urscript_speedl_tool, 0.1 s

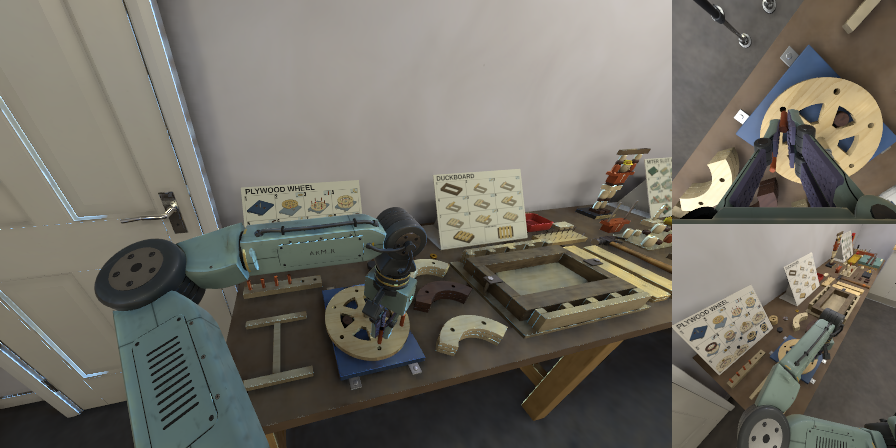R 103 441 317, 0 100 0, -79 0 61, 9. Base. Camera 534, 0 49 87, 100 0 0

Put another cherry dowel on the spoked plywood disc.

speedl(in_tool([-0.002, -0.003, 0.007, 0.00, 0.00, 0.00]), a=5)
rq_move(242)
set_base([0.000, 0.000, 0.00])
